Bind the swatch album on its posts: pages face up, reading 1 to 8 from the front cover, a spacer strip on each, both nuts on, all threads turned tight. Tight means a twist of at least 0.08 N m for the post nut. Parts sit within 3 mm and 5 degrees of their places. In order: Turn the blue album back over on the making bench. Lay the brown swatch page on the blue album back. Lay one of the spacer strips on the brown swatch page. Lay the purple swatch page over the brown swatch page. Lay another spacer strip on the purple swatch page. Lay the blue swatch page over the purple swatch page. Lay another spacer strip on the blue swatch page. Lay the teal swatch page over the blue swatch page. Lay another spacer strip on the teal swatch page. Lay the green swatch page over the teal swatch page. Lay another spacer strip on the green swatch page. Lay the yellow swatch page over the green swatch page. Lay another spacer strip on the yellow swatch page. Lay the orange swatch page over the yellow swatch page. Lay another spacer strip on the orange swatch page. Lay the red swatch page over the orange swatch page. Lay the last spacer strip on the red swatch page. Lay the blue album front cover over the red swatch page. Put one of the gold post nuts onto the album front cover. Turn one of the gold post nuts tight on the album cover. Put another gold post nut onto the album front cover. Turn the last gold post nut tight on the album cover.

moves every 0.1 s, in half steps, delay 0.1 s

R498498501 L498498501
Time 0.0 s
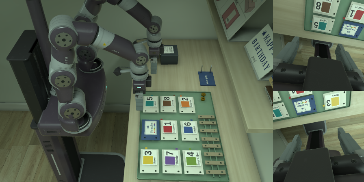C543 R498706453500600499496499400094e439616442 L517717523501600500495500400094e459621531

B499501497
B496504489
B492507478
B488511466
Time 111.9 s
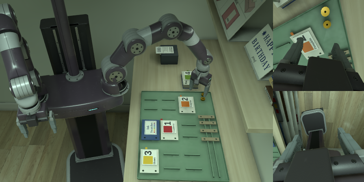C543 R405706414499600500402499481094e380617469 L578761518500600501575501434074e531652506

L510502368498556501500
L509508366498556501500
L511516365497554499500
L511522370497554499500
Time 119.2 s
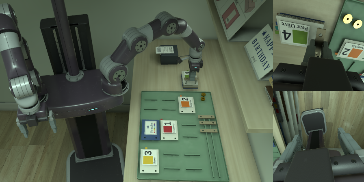C543 R405706414499600500402499481094e380617469 L573764553500600500497500400019e529660527

L497508499
L497514499
L499518498
L499528498
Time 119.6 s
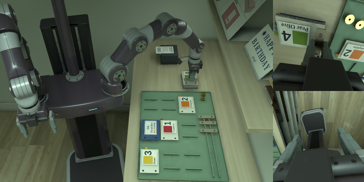C543 R405706414499600500402499481094e380617469 L573766553500600500497500400019e529661527

L499536498
L499528498
L499512498
L497502499
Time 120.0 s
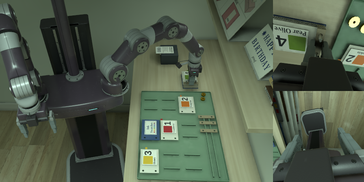C543 R405706414499600500402499481094e380617469 L573773553499600500497500400019e531666528

hold
hold
L498500501500500500509
hold
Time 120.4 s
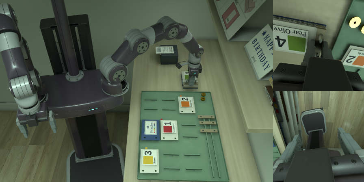C543 R405706414499600500402499481094e380617469 L573773553499600500497500400028e531666528

L499496498
L499484498
L499472498
L498452497
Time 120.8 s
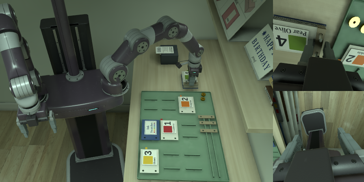C543 R405706414499600500402499481094e380617469 L573771553500600501497501400028e531664527

L494440490500496500500
L482452469500490500500
Re500502500 L469476446500482500500e489454472
L459490420500472500500
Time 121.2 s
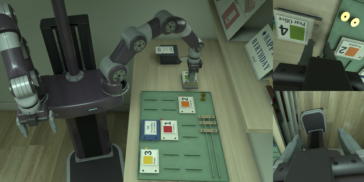C543 R405706414499600500402499481094e380617469 L571762549500600501503501400028e528657525

L448496401500466500500
L442498390498462501500
L440498387498460501500
L440498387498462501500
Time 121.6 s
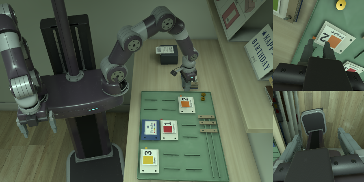C543 R405706414499600500402499481094e380617469 L560761527500600501529501404028e524647514

L441498389498462501500
L441500389498460501500
L440500387498460501500
L440498387498460501500
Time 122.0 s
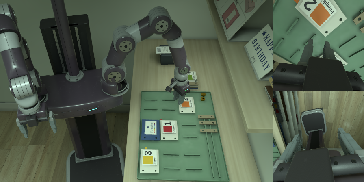C543 R405706414499600500402499481094e380617469 L548761502500600501556501417028e520641500

L440498387498460501500
L441500389498462501500
L440502387498460501500
L441506389498460501500
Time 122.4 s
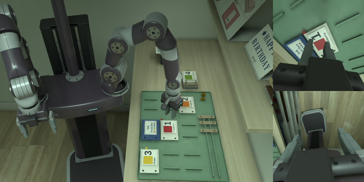C543 R405706414499600500402499481094e380617469 L534761474500600501580501440028e513638479

L443510388497462499500
L441512389497460499500
L443514388498460501500
L442516386498460501500
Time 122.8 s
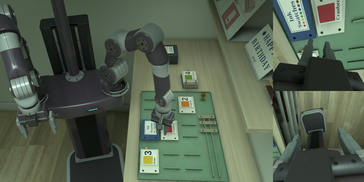C543 R405706414499600500402499481094e380617469 L523764453501600501593500463028e508639466

L443516388497462499500
L449514402497466499500
L456512419498472501500
L472508447497482502500
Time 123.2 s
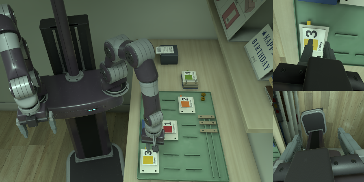C543 R405706413499600500402499481094e380617469 L511768428501600501600499491028e497645447

L487506473497490502500
L494502490
hold
hold
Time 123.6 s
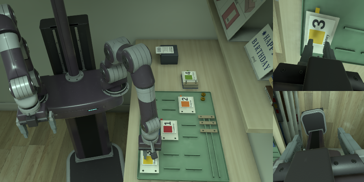C543 R405706414499600500402499481094e380617469 L509768424500600500600500496028e496646445

hold
hold
L501498502
hold
L499498503
